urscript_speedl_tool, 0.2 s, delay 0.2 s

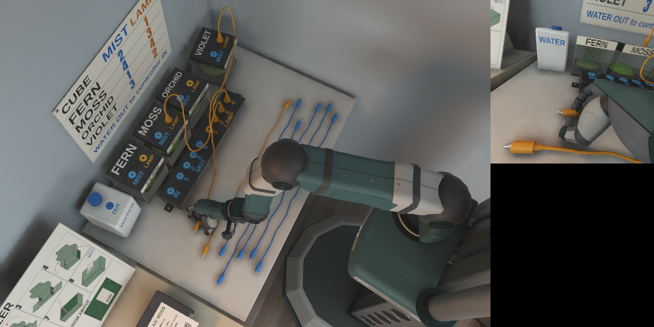R -125 1364 332, -39 85 -36, -73 -5 68, 10, tips 18 29 106, 18 64 108, 6 44 74. Base. Camera 1361, 1 93 37, 100 -2 0

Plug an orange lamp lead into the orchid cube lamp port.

speedl(in_tool([0.000, 0.000, 0.000, 0.00, 0.00, 0.00]), a=5)
rq_move(249)
set_thumb([-0.002, 0.006, -0.003])
set_index([0.003, -0.015, 0.000])
set_middle([0.000, 0.000, 0.000])
set_base([0.000, 0.000, 0.00])
